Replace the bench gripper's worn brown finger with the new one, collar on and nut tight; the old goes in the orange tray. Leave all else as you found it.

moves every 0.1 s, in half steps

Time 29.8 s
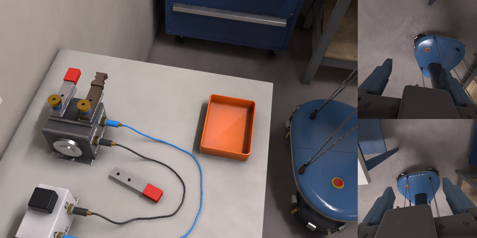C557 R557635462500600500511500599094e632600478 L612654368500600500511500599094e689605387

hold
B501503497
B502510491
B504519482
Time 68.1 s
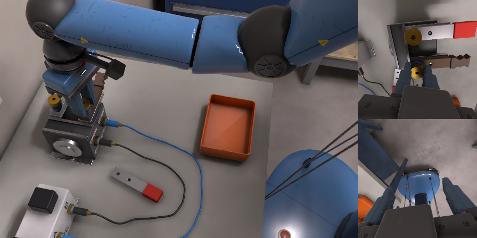C557 R545635456500600500562500579094e617600431 L455650361500600500543500590025e533589344

L498492501500430500500
L498492501500406500500
L496492502500396500500
L498492501500400500500
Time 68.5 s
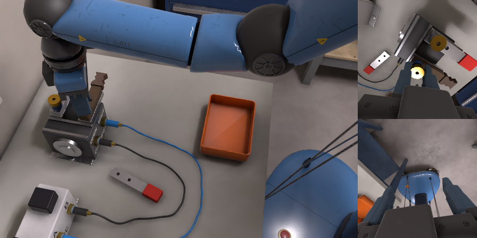C557 R545635456500600500562500579094e617600431 L455650361501600500483500598025e532589344

L498498501501438502500
hold
L497500499500498500500
hold
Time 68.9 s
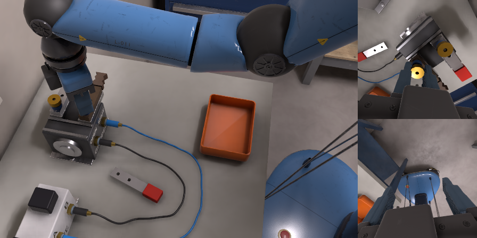C557 R545635456500600500562500579094e617600431 L455649361501600500456500590025e532589344

L499498498
L499486498
L503476501
L520474504500508500500
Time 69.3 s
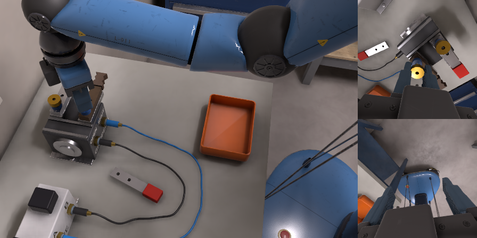C557 R545635456500600500562500579094e617600431 L455646361500600500457500590025e533589344

L542478510500516500500
L571496521500520500500
L595516527499522498500
L604524528499524498500
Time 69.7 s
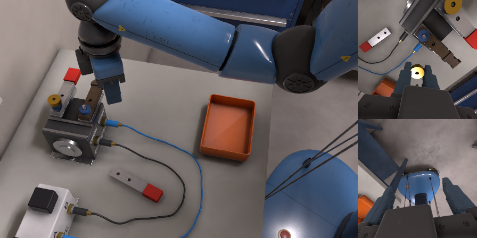C557 R545635456500600500562500579094e617600431 L469646365500600500470500595025e546598344

L604524528500524500500
L603526529500524500500
L597530527499524498500
L582542522499524498500
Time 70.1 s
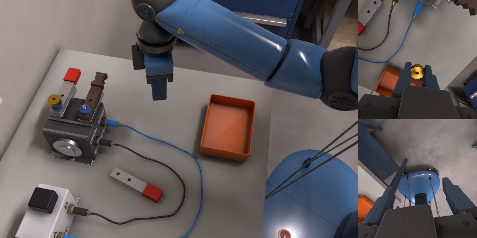C557 R545635456500600500562500579094e617600431 L494653372500600500491500600025e565606342

L565556519502524499500
L545572513502524499500
L527586507500524500500
L512586503500522500500
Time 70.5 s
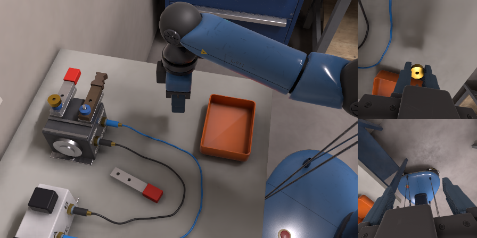C557 R545635456500600500562500579094e617600431 L503670375500600500509500600025e574608340

L502578499500516500500
L499554498500508500500
L500532500501504502515
L500514500
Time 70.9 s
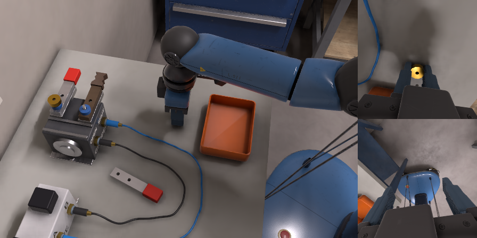C557 R545635456500600500562500579094e617600431 L503681375500600500516500599025e574608340

L502504499500500500500
L502500499
hold
hold
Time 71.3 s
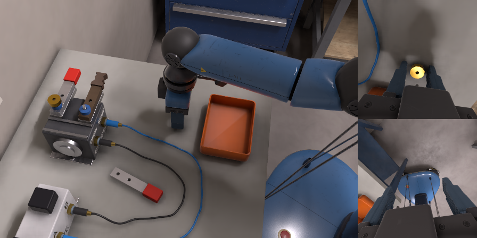C557 R545635456500600500562500579094e617600431 L503681375500600500515500599040e574608340

hold
hold
L500480500
L500458500
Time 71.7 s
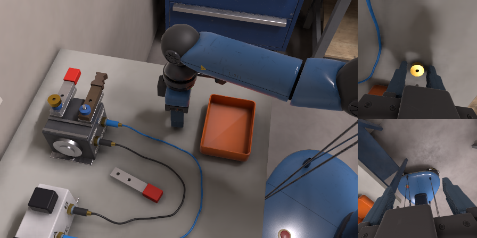C557 R545635456500600500562500579094e617600431 L503678375500600500515500599040e574608340

L500442500500506500500
L500432500500512500500
L490420498500518500500
L477416493499522498500
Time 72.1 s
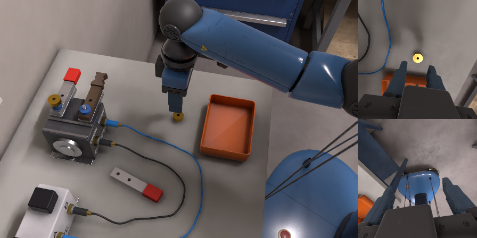C557 R545635456500600500562500579094e617600431 L501662374499600500526500597040e574608340

L458424488499522498500
L438440484500522500500
L418456478500522500500
L405468473499524498500
